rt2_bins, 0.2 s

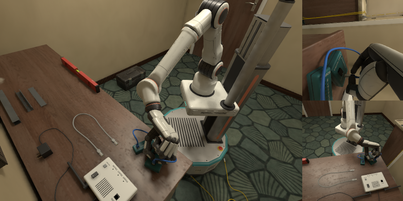R 421 556 829, 37 66 -66, -84 54 7, 0, tips 23 50 155, 26 78 158, 9 62 94, -14 59 84, -31 57 76. Camera 480 824 1402, -7 -73 -68, -100 3 7

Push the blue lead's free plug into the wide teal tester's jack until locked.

0 128 127 126 134 128 128 255 128 128 128 128 128 128 128 128 128 128 128 128 128 128 128
